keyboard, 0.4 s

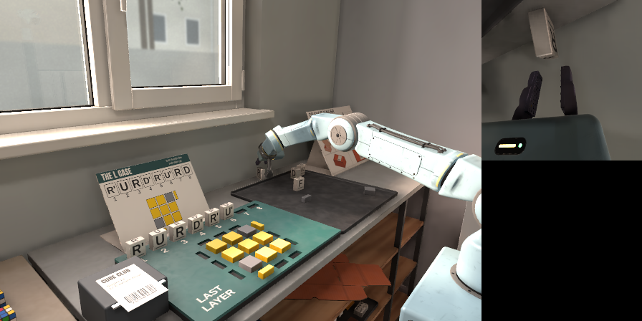R 80 371 1340, -30 65 70, -92 0 -40, 29. Camera 445, 0 26 96, 100 -1 0

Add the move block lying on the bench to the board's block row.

> d1 f18 w1 e2
